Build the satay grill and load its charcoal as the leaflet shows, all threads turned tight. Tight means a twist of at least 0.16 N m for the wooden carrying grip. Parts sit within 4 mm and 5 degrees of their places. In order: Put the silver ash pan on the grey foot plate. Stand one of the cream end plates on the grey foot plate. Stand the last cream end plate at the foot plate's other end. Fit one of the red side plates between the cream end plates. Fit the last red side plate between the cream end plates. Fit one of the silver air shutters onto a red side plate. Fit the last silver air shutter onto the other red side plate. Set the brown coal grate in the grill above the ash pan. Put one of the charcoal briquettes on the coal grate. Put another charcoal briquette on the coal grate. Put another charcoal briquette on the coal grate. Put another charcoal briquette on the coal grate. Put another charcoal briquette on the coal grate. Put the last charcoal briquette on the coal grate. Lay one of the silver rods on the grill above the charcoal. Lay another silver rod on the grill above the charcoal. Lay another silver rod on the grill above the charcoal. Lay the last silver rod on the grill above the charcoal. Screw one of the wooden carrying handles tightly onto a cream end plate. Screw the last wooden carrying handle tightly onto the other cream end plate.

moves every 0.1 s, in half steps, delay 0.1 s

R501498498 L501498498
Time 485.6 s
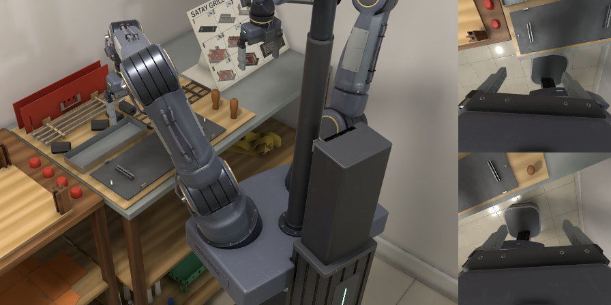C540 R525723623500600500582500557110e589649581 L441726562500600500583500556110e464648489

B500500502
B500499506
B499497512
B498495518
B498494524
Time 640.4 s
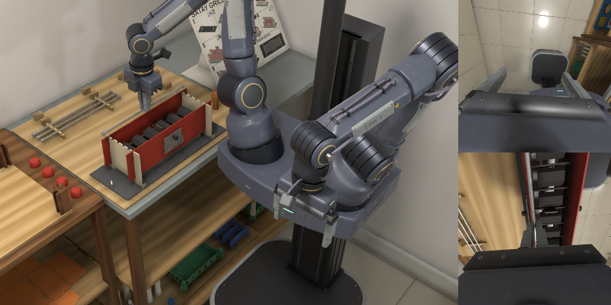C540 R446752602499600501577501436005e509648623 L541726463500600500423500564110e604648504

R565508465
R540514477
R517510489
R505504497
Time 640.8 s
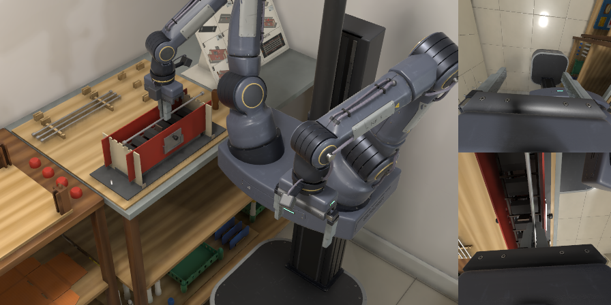C540 R458754595500600500577501436005e513649626 L541726463500600500423500564110e604648504

hold
hold
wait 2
R498500501
hold
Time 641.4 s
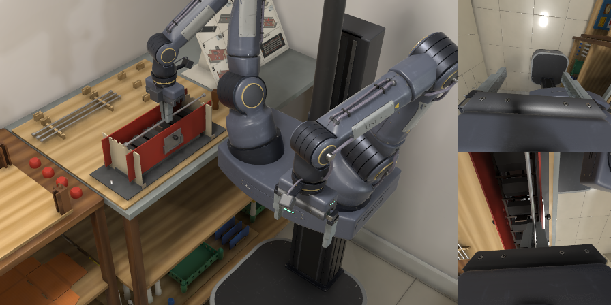C540 R458754595500600500577500436005e513649625 L541726463500600500423500564110e604648504

R500500500
hold
hold
R501512502
R501524502
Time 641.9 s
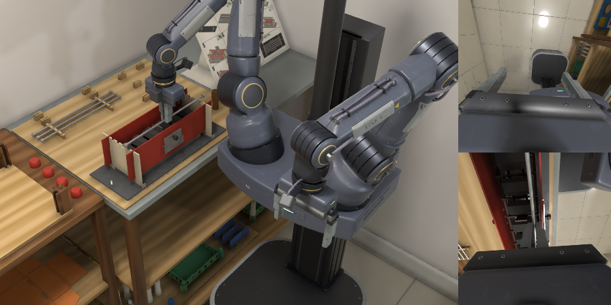C540 R458755595500600500577500436005e512649625 L541726463500600500423500564110e604648504

R501528502
R500522500
R503512501
R503504501
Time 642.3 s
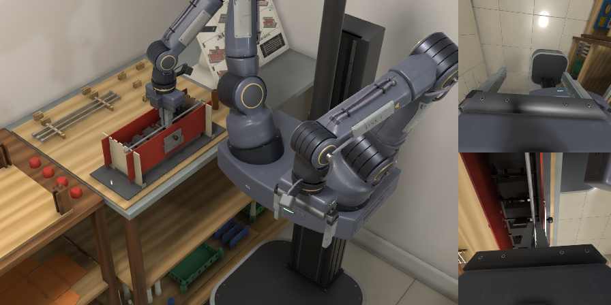C540 R458760595500600500577500436005e508648622 L541726463500600500423500564110e604648504

hold
hold
R503502501500500500510
R503502501500500500507
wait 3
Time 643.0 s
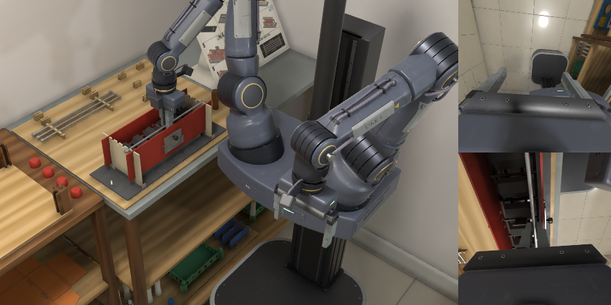C540 R458760595500600501577501436012e508648622 L541726463500600500423500564110e604648504

hold
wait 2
R498474501
R493452504
R478448509
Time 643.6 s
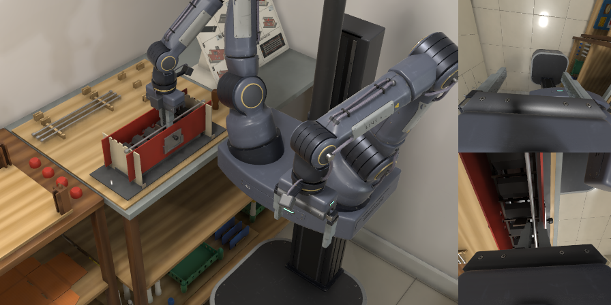C540 R457757595500600501577500436012e512649624 L541726463500600500423500564110e604648504

R457460517
R428480526
R403498534
R393514537
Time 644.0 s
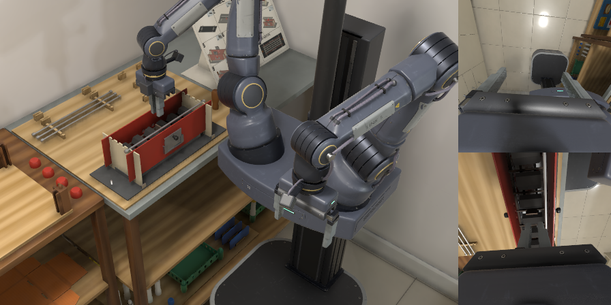C540 R446750599500600500577500436012e504648620 L541726463500600500423500564110e604648504

R392522539
R392528539
R394532539
R394534539
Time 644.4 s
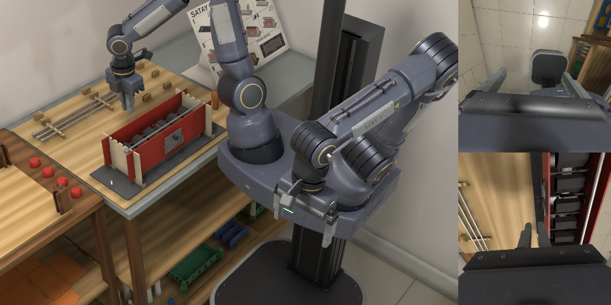C540 R423755607501600500577500436012e482650608 L541726463500600500423500564110e604648504

R396536538
R398538539
R396540538
R396540538
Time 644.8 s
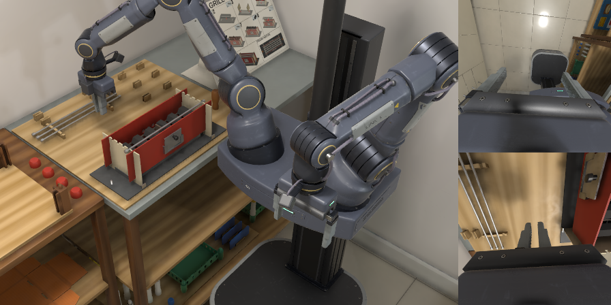C540 R401763615501600501577500436012e461661600 L541726463500600500423500564110e604648504

R397542537
R400544538
R407546534
R431542524
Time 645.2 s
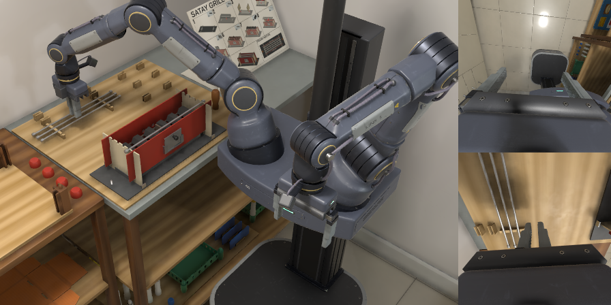C540 R380772622501600501577500436012e443679601 L540726463500600500423500564110e604648504

R458534515
R481518507
hold
hold
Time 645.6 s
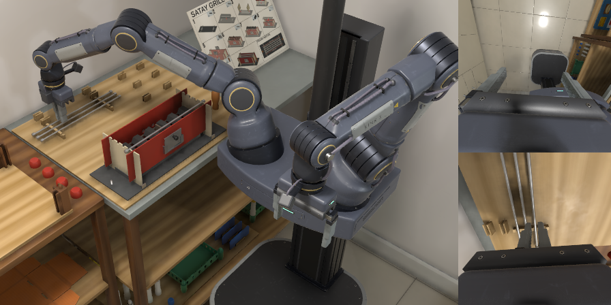C540 R371779625500600500577500436012e438686602 L540726463500600500423500564110e604648504

hold
hold
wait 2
R504496500
hold
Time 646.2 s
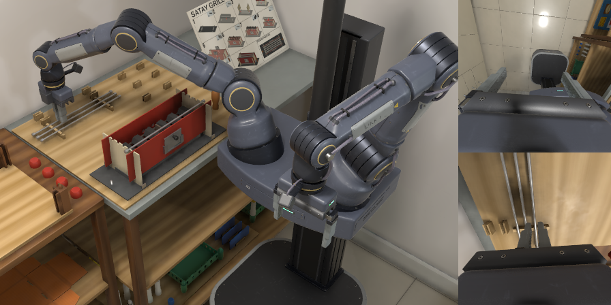C540 R371779625500600500577500436012e439686602 L540726463500600500423500564110e604648504

hold
hold
R515490517
R531482534
R543478550
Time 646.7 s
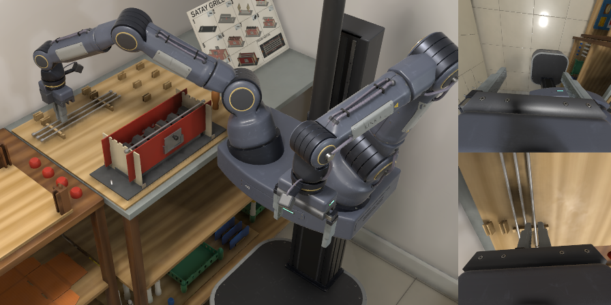C540 R373778627500600501577500436012e440683604 L540726463500600500423500564110e604648504

R548484554e525470532
R545502549e518482531
R534522536e506498520
R523542522
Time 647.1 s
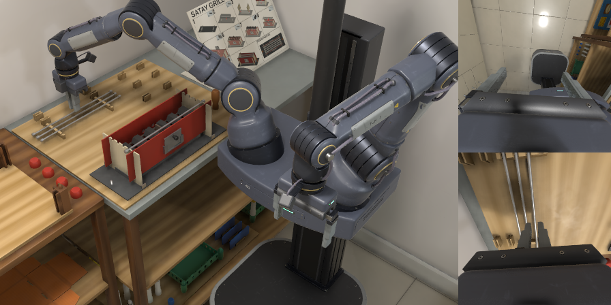C540 R382777637500600500577500436012e444679609 L541726463500600500423500564110e604648504

R511550512
R505546506
R503534501
R503518501
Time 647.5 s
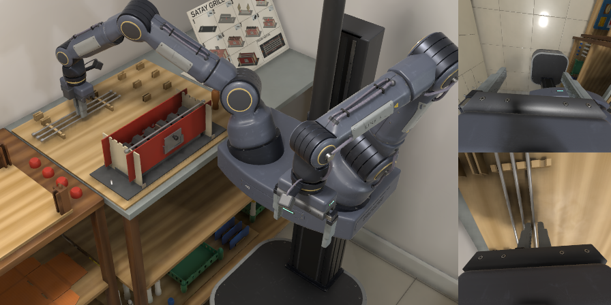C540 R384786640500600500577500436012e441684610 L540726463500600500423500564110e604648504

hold
hold
R502498499500500500488
hold
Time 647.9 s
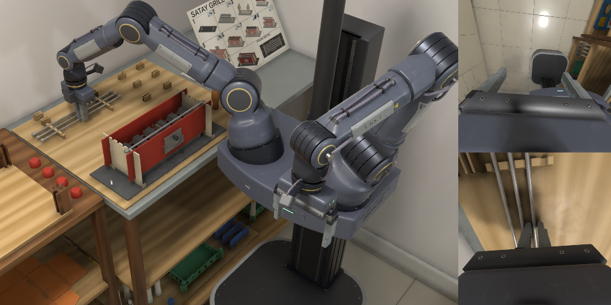C540 R384788640500600500577500436012e441684610 L540726463500600500423500564110e604648504

hold
hold
hold
hold
R504472500
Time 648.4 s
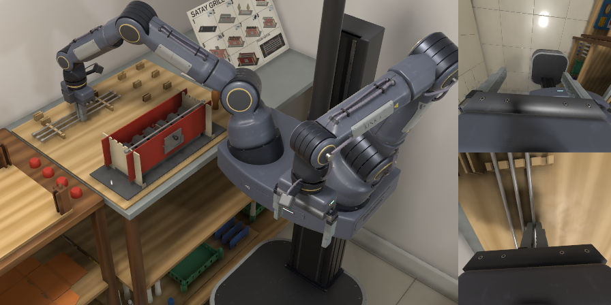C540 R384788640500600500577500436005e441684610 L540726463500600500423500564110e604648504

R508444498
R518418491
R533410481
R553416471
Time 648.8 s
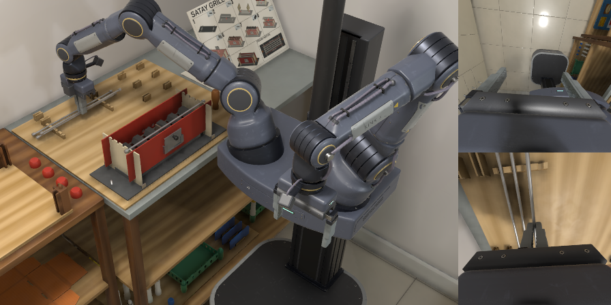C540 R386776638500600500577500436005e448675608 L540726463500600500423500564110e604648504

R569424463
R581442456
R586452454
R592462451
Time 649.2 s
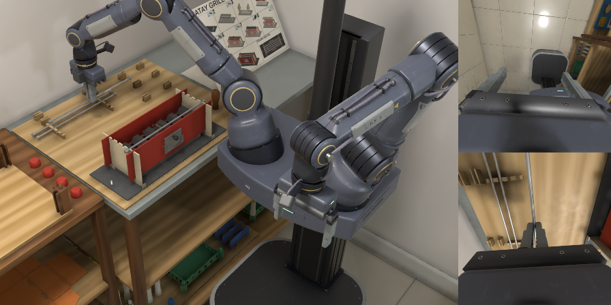C540 R400762630500600501577501436005e464659606 L541726463500600500423500564110e604648504

R593468450
R594472447
R594474447
R595478449
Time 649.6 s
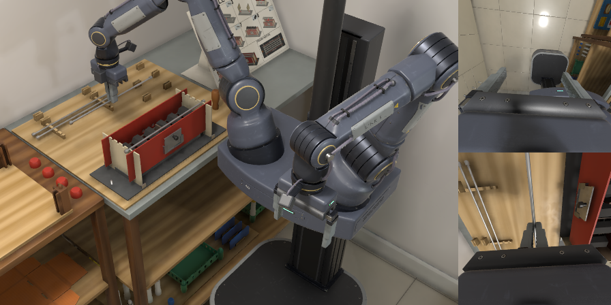C540 R419756619500600501577501436005e484649609 L540726463500600500423500564110e604648504

R593482450
R592486451
R585492454
R561504466
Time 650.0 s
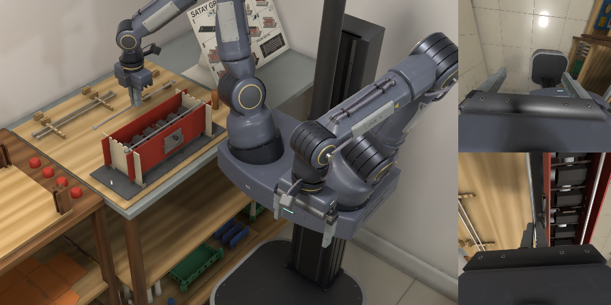C540 R438753609499600501577501436005e502647618 L541726463500600500423500564110e604648504

R538510478
R516508492
R505502497
hold
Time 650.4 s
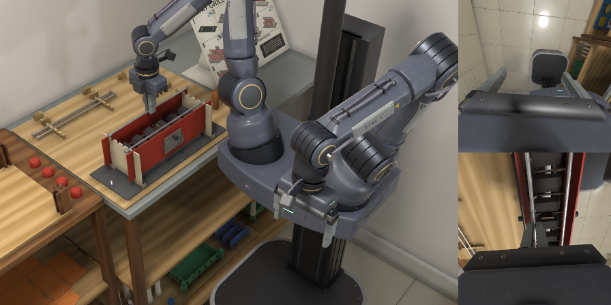C540 R445754605500600500577500436005e505647619 L541726463500600500423500564110e604648504

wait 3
R501500502
hold
R501500502
hold
hold
R500512500
R500524500
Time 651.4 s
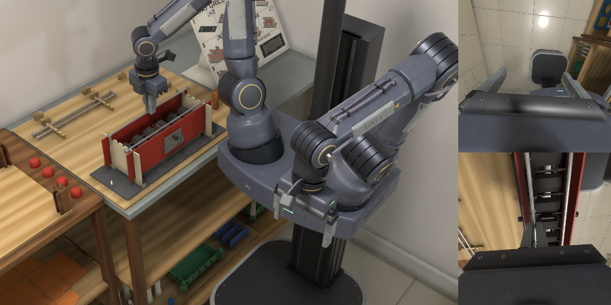C540 R445755605500600500577500436005e504647619 L541726463500600500423500564110e604648504

R501528502
R503522501
R503512501
hold
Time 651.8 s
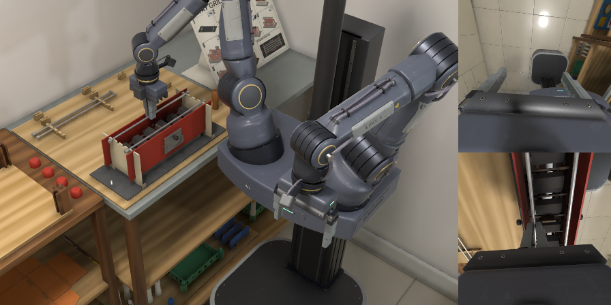C540 R445760605500600500577500436005e500647617 L541726463500600500423500564110e604648504

hold
R503502501500500500510
R503502501500500500507
hold
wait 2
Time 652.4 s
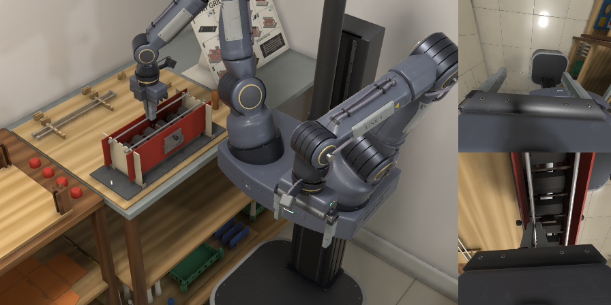C540 R445761605500600501577500436012e500647617 L541726463500600500423500564110e604648504

hold
hold
hold
R502476499
R500456500
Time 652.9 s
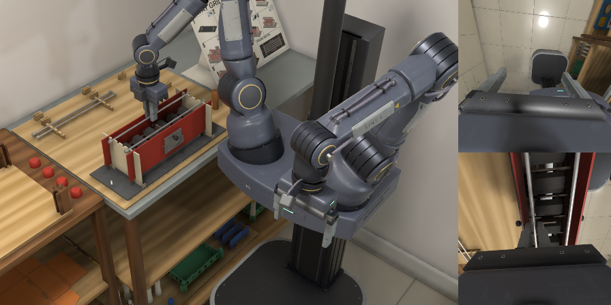C540 R445759605500600501577500436012e501647617 L541726463500600500423500564110e604648504

R488454504
R473468509
R444486518
R419504526
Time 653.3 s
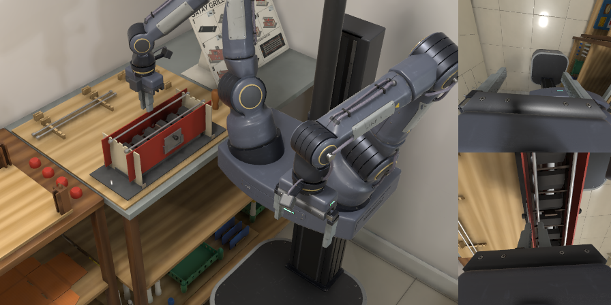C540 R439752607500600500577500436012e501647617 L541726463500600500423500564110e604648504

R407520529
R404528531
R402532532
R403534534
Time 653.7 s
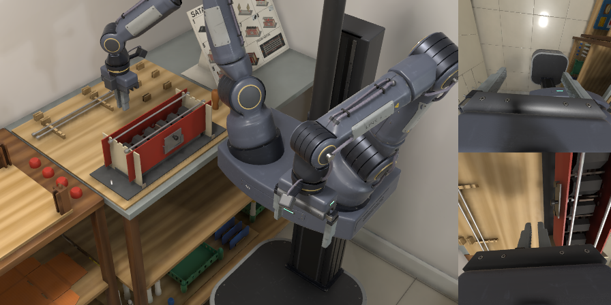C540 R419758613501600500577500436012e480650607 L541726463500600500423500564110e604648504

R402536532
R405538530e407554485
R407538529
R405538530
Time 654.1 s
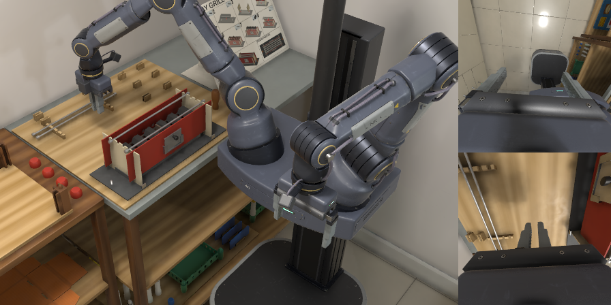C540 R398766619501600501577500436012e460662603 L540726463500600500423500564110e604648504

R405538529
R405538530
R410536530
R413534529
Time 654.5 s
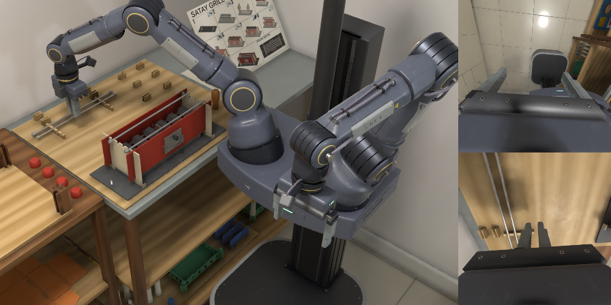C540 R378774625501600500577500436012e444678604 L540726463500600500423500564110e604648504

R432528521
R454518515
R479506506499502503500
R495500503
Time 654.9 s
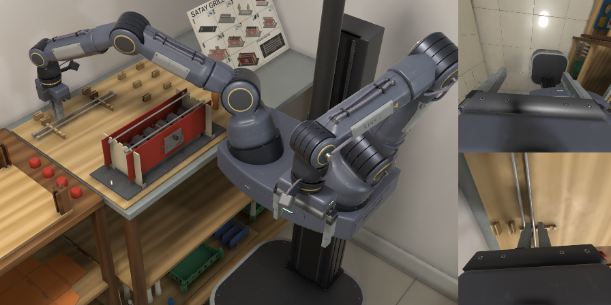C540 R367779629500600500577500436012e437691606 L540726463500600500423500564110e604648505

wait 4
R502496499
hold
hold
R503496501
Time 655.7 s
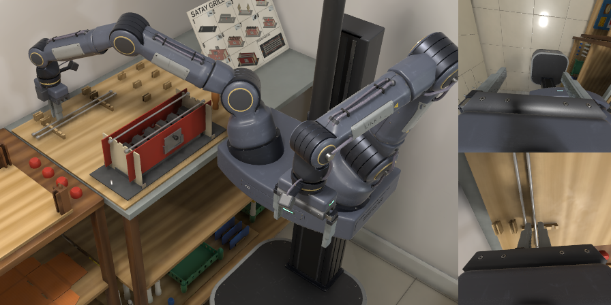C540 R367779629500600500576500435012e437691606 L540726463500600500423500564110e604648504

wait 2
R517490516
R532482531
R545478549500500500500
R549484556
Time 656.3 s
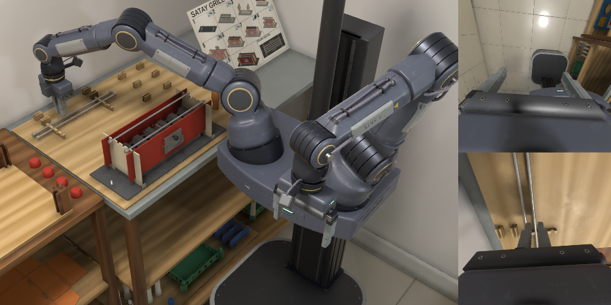C540 R372776634500600500576500435012e440686608 L540726463500600500423500564110e604648504

R544502551
R535522538
R523540522
R513550512
